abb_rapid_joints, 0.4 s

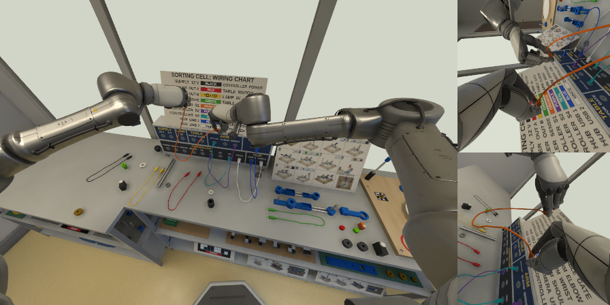R joints 79 49 -80 120 30 -49 58, 649 24 1135, 37 11 -92, 58 74 33, 0, tips 17 40 134, 18 60 136, 7 48 68, -11 46 60. L joints 57 65 -46 119 65 -35 -42, 714 151 1218, 84 -14 -53, 11 99 -8, 0, tips 17 -40 135, 17 -61 136, 7 -49 68, -12 -47 60. Torso joints 797. Base. Camera 139 -2 1500, 72 -3 -70, -3 -100 0
T_ROB_R: MoveAbsJ [79.0,49.1,-80.2,119.8,30.1,-49.2,57.9], vmax, fine, tool0;
T_ROB_R: g_MoveTo 0.0;
T_ROB_R: Set_thumb [16.8,40.0,134.1];
T_ROB_R: Set_index [17.7,60.3,135.8];
T_ROB_R: Set_middle [7.2,48.4,67.6];
T_ROB_R: Set_ring [-11.0,46.3,59.9];
T_ROB_L: MoveAbsJ [57.3,64.9,-46.3,119.1,64.7,-34.7,-41.8], vmax, fine, tool0;
T_ROB_L: g_MoveTo 0.0;
T_ROB_L: Set_thumb [16.7,-39.6,134.6];
T_ROB_L: Set_index [17.1,-61.0,136.1];
T_ROB_L: Set_middle [7.1,-48.6,67.9];
T_ROB_L: Set_ring [-11.6,-47.3,60.2];
Set_torso [797.2];
Set_base [0.0,0.0,0.0];

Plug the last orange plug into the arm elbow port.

T_ROB_R: MoveAbsJ [81.0,54.4,-83.0,125.3,22.9,-49.4,48.3], vmax, fine, tool0;
T_ROB_R: g_MoveTo 0.1;
T_ROB_R: Set_thumb [20.8,72.9,118.2];
T_ROB_R: Set_index [23.6,26.4,117.8];
T_ROB_R: Set_middle [7.2,48.4,67.4];
T_ROB_R: Set_ring [-11.0,45.5,60.5];
T_ROB_L: MoveAbsJ [55.1,64.0,-50.8,114.1,80.3,-29.9,-56.1], vmax, fine, tool0;
T_ROB_L: Set_thumb [21.7,-58.6,127.6];
T_ROB_L: Set_index [21.1,-42.0,128.1];
T_ROB_L: Set_middle [7.1,-48.6,68.0];
T_ROB_L: Set_ring [-11.6,-47.2,60.3];
Set_base [-0.1,0.0,0.0];
